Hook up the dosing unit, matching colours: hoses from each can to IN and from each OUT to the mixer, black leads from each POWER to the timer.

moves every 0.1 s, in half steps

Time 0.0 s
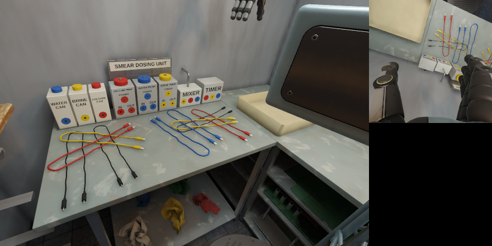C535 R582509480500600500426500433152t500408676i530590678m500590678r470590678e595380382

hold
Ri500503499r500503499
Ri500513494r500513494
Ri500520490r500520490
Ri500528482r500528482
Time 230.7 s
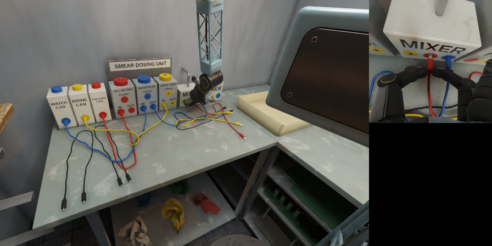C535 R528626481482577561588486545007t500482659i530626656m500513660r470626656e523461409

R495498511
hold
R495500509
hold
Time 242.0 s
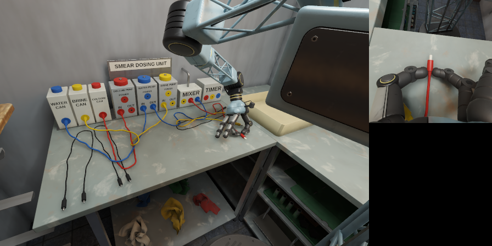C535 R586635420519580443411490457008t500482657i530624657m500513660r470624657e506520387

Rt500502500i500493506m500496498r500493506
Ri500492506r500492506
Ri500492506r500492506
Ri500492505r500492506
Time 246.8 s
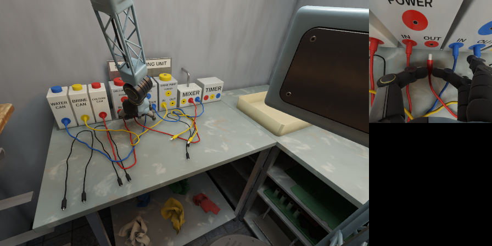C535 R449626434475581553590499544007t500483658i530595676m500513661r470595676e471465347

Rt500508495i500498501m500490495r500498501
R501500502502500501500t500506496i500499501m500492496
Rr500499500
hold
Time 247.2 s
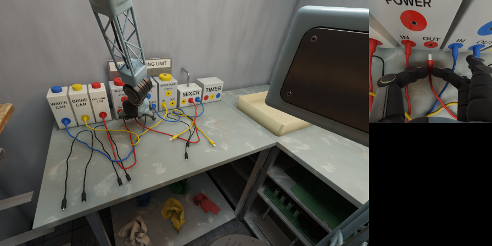C535 R449626435476581553590498544007t500483657i530594677m500513662r470593677e471466346

Rr500501500
hold
R499500502t500508495i500503498m500486492r500503499
R496500505t500511493m500482488
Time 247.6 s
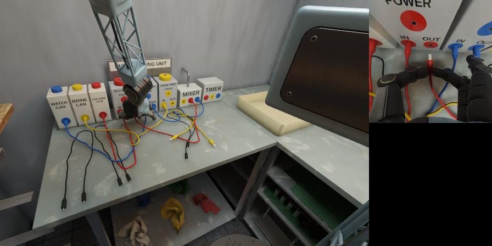C535 R449626435476581554590498544007t500483657i530594677m500513662r470595676e471466346

R495500509i500501499m500481488r500501499
R495500509t500512493m500480488
Rr500499500
R499498502
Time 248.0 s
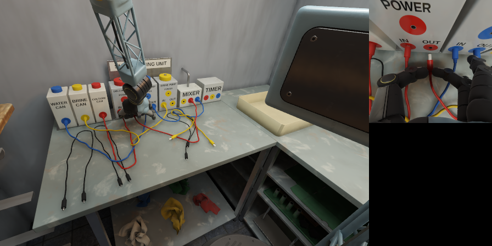C535 R449626436476581554590498544007t500483657i530596676m500513662r470595676e471466347

hold
hold
hold
Ri500515492m500479487r500515493
Ri500523486r500523487
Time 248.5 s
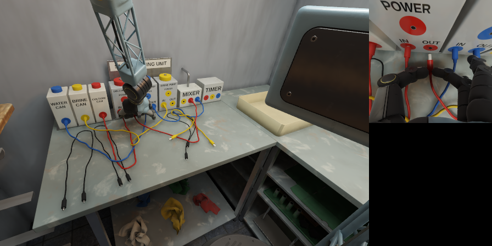C535 R449626436476581554590498544007t500484657i530598675m500514662r470598675e471466347

Ri500522486r500522486
Ri500518487r500519485
R500500500i500512491
hold
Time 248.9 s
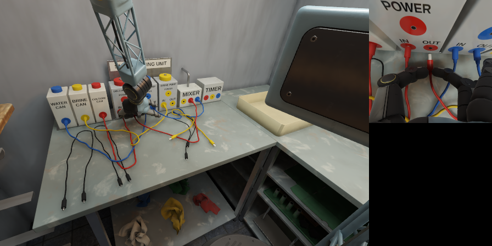C535 R448626436475581554590498544007t500484657i530624657m500513662r470622659e471466347

hold
hold
hold
R499500504494504498500
R496502507489504495500
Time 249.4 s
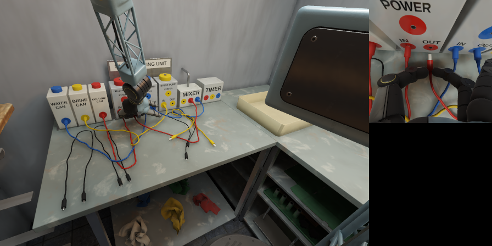C535 R448626436476582553590499543007t500484657i530625657m500513662r470625657e472466349

R497502510485504494500
R495500509487504494500
R495498511493502496500
R493498510496500499500
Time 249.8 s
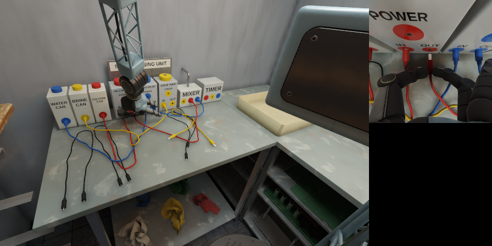C535 R448626438481587546592498540007t500484657i530625657m500513662r470627655e475463356

R495498511
R497500512
R495500511
R493500510
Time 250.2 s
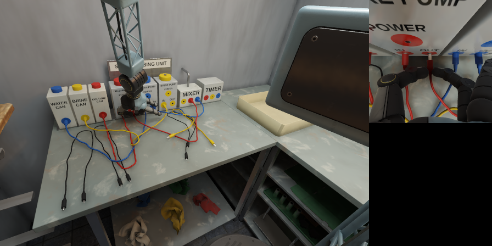C535 R447626440481587546592499540007t500484657i530625657m500513662r470627654e476463358

R493498508
R496496507
R495494511
R492494514
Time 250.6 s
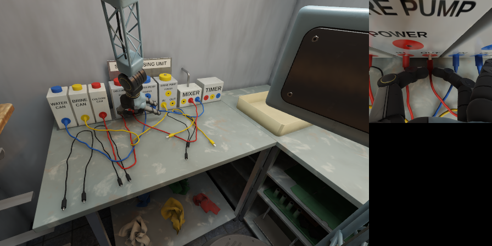C535 R446626441482587546592499539007t500484657i530625657m500514662r470628654e477463359

R492494514
R494496513
hold
R494498507
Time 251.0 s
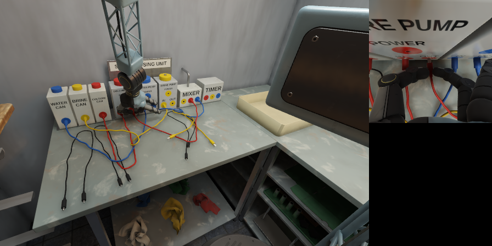C535 R446625443482587546592499539005t500486655i530625657m500514663r470629652e477463359

hold
hold
hold
hold
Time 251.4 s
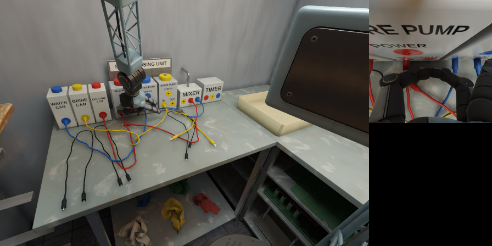C535 R445625443482587546592499538000t500489654i530625657m500506658r470630652e477463359

hold
R502500492t500495504i500501499m500508501r500494506
R509498482500494500500t500491504m500511501r500493507
R517494470502492499500t500489504m500513501r500493507
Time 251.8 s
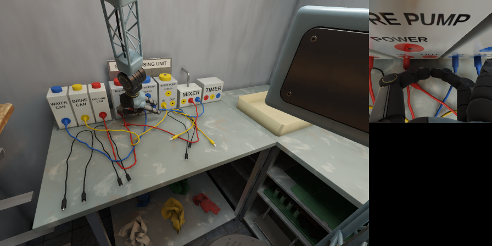C535 R446625441482587546592499539002t500486656i530624658m500511659r470626656e476462358

R526492460502492499500t500492502r500495505e485484464
R535488452505492497500e478486448
R540484449510490495500r500501499e475486436
R544480448512486495500r500502498e478484439
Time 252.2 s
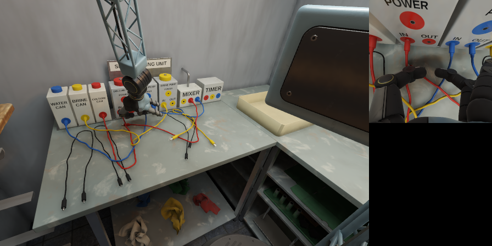C535 R453622431480585548589495545018t500479657i530624658m500520660r470620661e472458349

R549476452511480497500r500503497e481484442
R552472457511474499500r500503497e488484457
R552470463511472499500r500503497e495484476
R544474471508474500500e498488487
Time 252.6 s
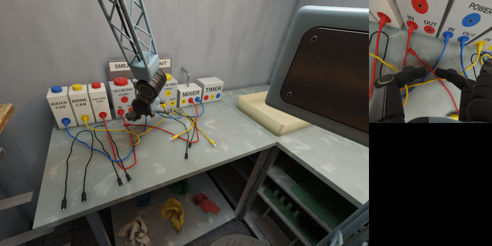C535 R464616422472581551579490560018t500478658i530624658m500520660r470623658e470455340

R535478481506478500500e500494494
R522488488504486501500e499498496
R510494495502492501500
R504498499
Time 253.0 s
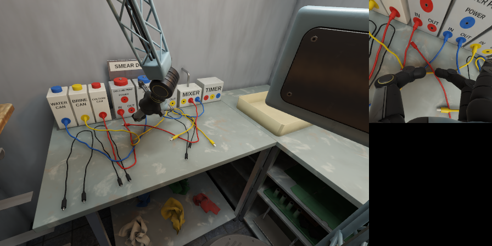C535 R469613419465579550572488569018t500478658i530624658m500520660r470625657e470454338

hold
hold
hold
R513514504493494494500t500499500m500501500
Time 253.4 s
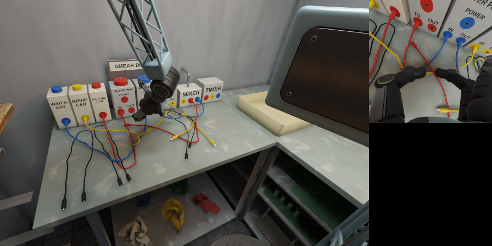C535 R469613419465579550571488569018t500478658i530624658m500520660r470625657e470454339

R529528507486486485500
R540536512481480480500
R544540513479478479500e541494593
R538542511480480482500e543502590
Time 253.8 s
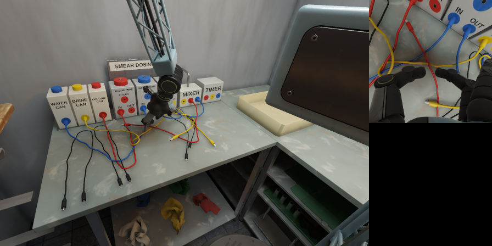C535 R478622421472590534559488580020t500477658i530624658m500521660r470625657e476452355

R533542510486482483500e541510581
R522542509491488489500e531516559
R512540508495492494500e517526536
R503534503e505532518
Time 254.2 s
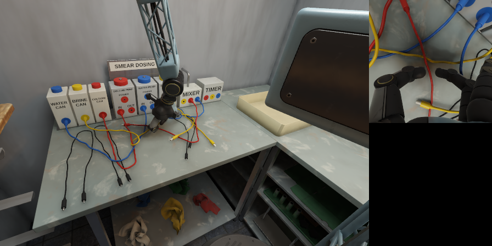C535 R482631422476593526551489585020t500477658i530624658m500521660r470625657e482457367

R501528502498498499500e500530508
R501524502
R501516502
R501510498
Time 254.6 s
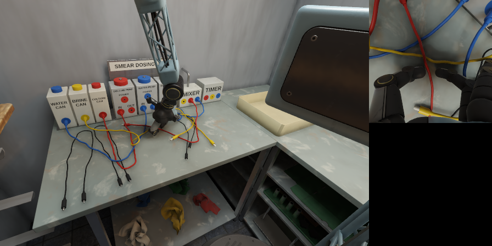C535 R482635423476594526550490586020t500477658i530624658m500521660r470625657e482462368

hold
R500502500i500502498
Rt500499501
Ri500502497
hold
Rt500501501i500501498m500499500
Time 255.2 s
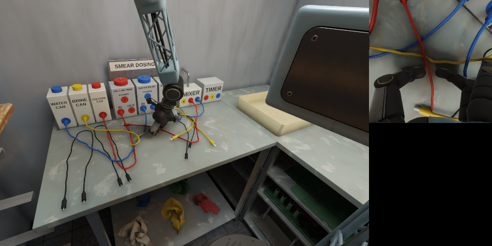C535 R482636423476594526550490586020t500478657i530623658m500521660r470625657e482462368

Rt500504501i500501498m500495500
Ri500502498
Rt500504500m500495500
Rt500503500m500495500
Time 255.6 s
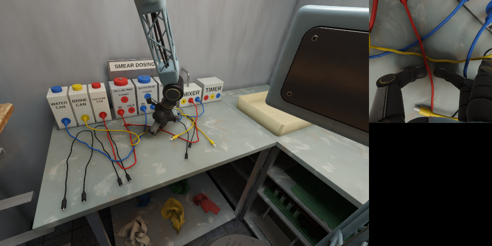C535 R482636422476594526550490586012t500481658i530622660m500516660r470625657e482462368

Rt500503500m500495500
Rt500503500m500495500
Rt500503500m500495500
Rt500504500m500495500
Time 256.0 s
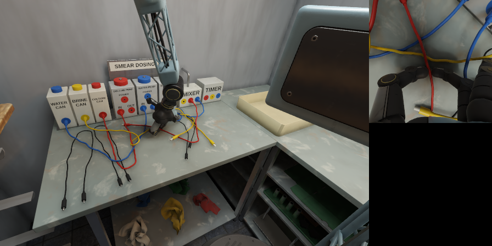C535 R482636422476594526550490586005t500483658i530622660m500512660r470625657e482462368

Rt500504500m500495500
Rt500505500m500494499
Rt500502499m500496498r500499501
Rt500504497i500500499m500492495r500496504
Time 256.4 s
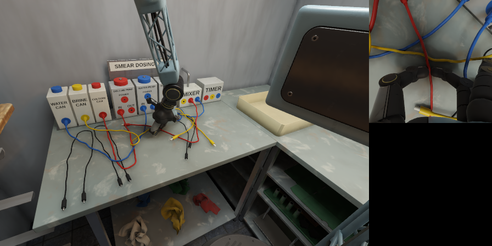C535 R482635422476594526550490586002t500485659i530622660m500510662r470625657e482462368

Rt500507496i500496504m500489493r500493506
R500500500i500492506m500488493r500493506
R500492500500498500500i500492506m500489494r500492506
R502480499t500505497i500492506m500491495r500492506
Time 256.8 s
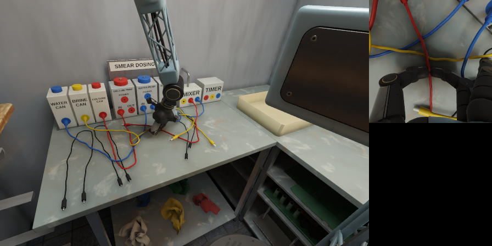C535 R482635422476594526550490586000t500486658i530617663m500509660r470618662e482461368

R505472497500498500500t500506497i500492505m500490494r500492506
R506468493500498500500i500492505r500492505
R511468491500496500500i500492505r500492505
R519472485500494500500i500492505r500492505e496478486
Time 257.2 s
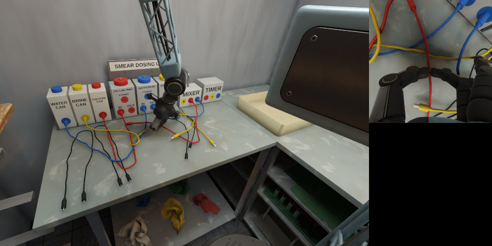C535 R484629421475593525549490587000t500486658i530607670m500509660r470608670e483455368

R530476475500494500500i500492505r500492505
R539482466500492500500i500494503r500492504
R549486462500492500500
R552488459500490500500e492500485
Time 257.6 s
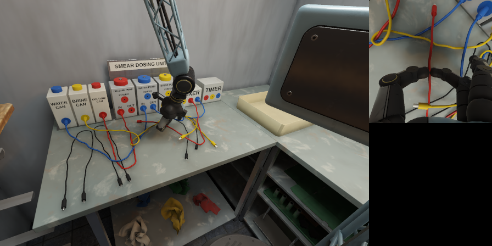C535 R491624415473593524543489590000t500486658i530599675m500509660r470598675e481452364

R552490457500490500500i500497501r500496502e489504482
R554492458500490500500i500497501e491512487
R553498461499490502500i500496501r500497501e493522494
R555504462501490504500t500505497m500491495
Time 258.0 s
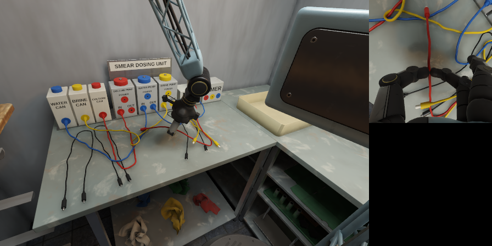C535 R503623406471593522535489593000t500486658i530596676m500509660r470595676e479455361

R557506462503488505500t500506497m500490494
R557508462503488503500e496542505
R556510464501488502500e496546505
R554510466501486504500e498550508
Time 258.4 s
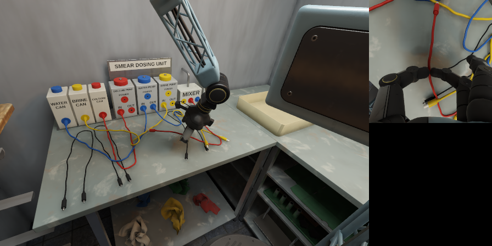C535 R515624397466592521527488596000t500486658i530594676m500509660r470594676e478464362

R551512469501488504500e502550513
R546516472501490504500e504552514
R533522479501492502500
R523526486
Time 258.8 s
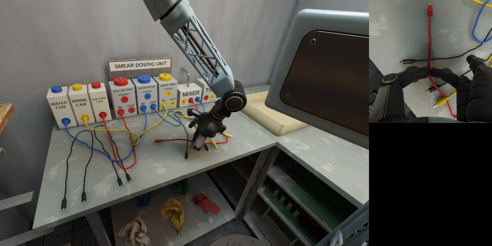C535 R524628391462591519519488597000t500486658i530594676m500509660r470594676e478475364

R512524493499498502500
R507522496t500505497m500491495
R505514497500498500500t500503499m500494497
R502506499i500503499m500495498r500503499
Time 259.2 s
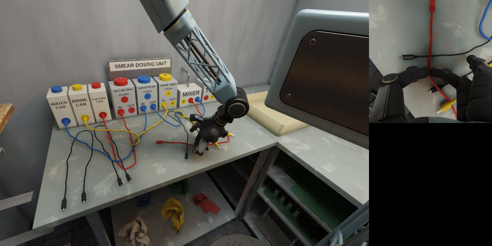C535 R526632390462590518518488598000t500486658i530594676m500509660r470594676e479480366

R502504499i500504499m500494497r500504499
Rt500504498i500502499m500492496r500502499
Rt500505497i500499500m500491495r500499500
Rt500503498m500494497
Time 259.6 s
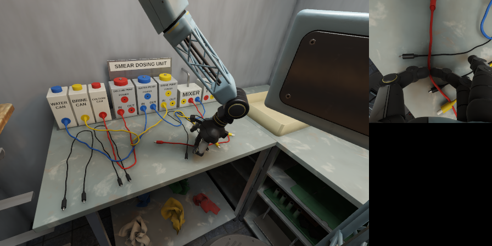C535 R527632390462591518517488598000t500485658i530597675m500509661r470598675e479481365

Rt500504498i500501500m500493496r500499500
Ri500501500m500492496r500499501
Rm500492495
Rt500502498i500506497m500496497r500506497
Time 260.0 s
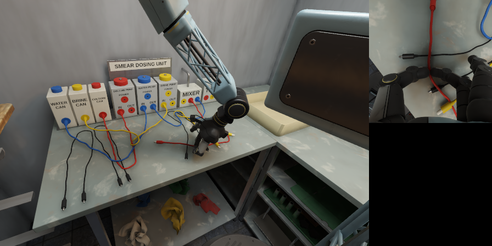C535 R526632390462591518517488598000t500485658i530597675m500509661r470597675e479481366

Rt500497499i500517490m500505498r500518489
Rt500493500i500522487m500510499r500524485
Rt500493500i500519487m500510499r500519487
Ri500513490m500508500r500512490
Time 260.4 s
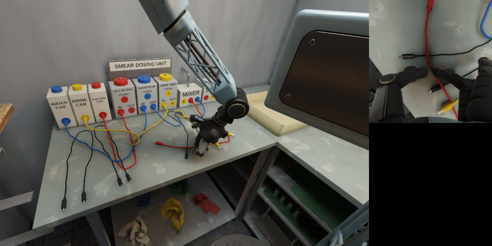C535 R526632390462591518517488598013t500480658i530617663m500517660r470620661e480481366

Ri500507494m500503500
Rt500499500r500503497
Rr500503497
Ri500501499r500503497
Rr500503497
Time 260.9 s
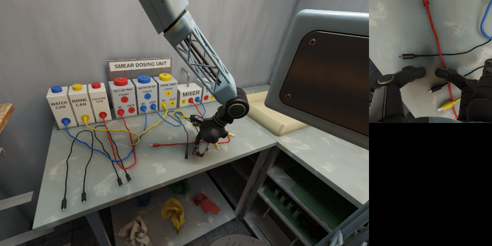C535 R526632390462591518518488598019t500478658i530624657m500520660r470617663e480481366

R498498499r500503497
R498492499r500504496
R492476498499500502500e493480494
R480458498500500506500r500506495e493464490
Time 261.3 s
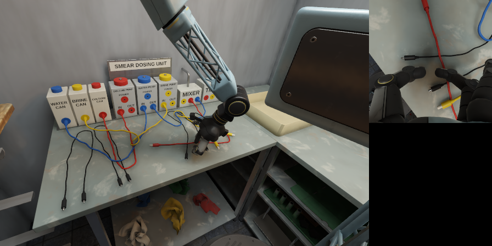C535 R525629390461590518518488598019t500478658i530625657m500520660r470615665e479478365

R457444498504500514500
R434442497508500523500
R418462497507500531500r500505496e500480500
R409484498509498534500r500505496e505510506
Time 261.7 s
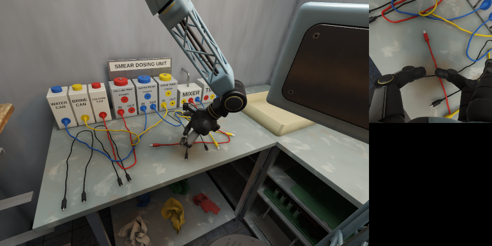C535 R510619389446581522520487597019t500478658i530625657m500520660r470619662e478470363

R425506501507498527500r500505496e502528509
R449518504503500518500r500504496e504530507
R474520503r500503497e502526507
R491512502501500504500e503516505
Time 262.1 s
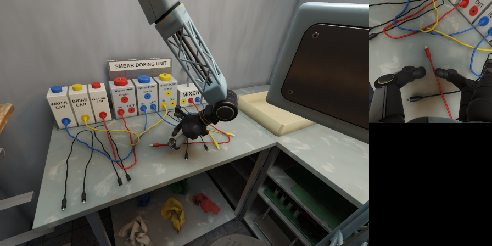C535 R500621390437574524521486597019t500478658i530625657m500520660r470623658e479474364

R498504499e499510502
hold
hold
hold
hold
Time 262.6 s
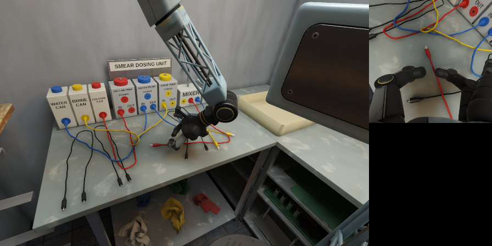C535 R500622390437573524521486597019t500478658i530625657m500520660r470624657e479475364

R484510506499488496500
R464520510498476493500
R450526513498468491500e488502478
R450528515496464491500e485506475
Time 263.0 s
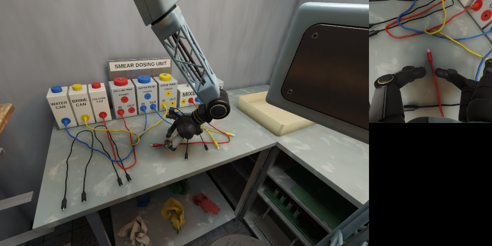C535 R493626391437576514505487599019t500478658i530625657m500520660r470624657e477476362

R457528512496468491500
R468530509498478493500
R481528507501488498500
R491526504
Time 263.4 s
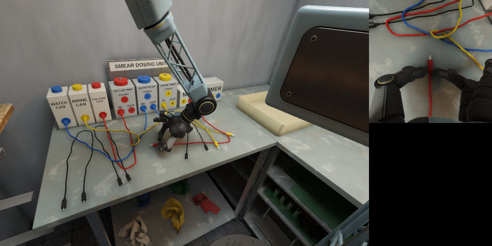C535 R486632393439579501487489598019t500478658i530625657m500520660r470624657e476479359

R498520501501498498500
R500514500
R500508500500500500500
Rt500500501
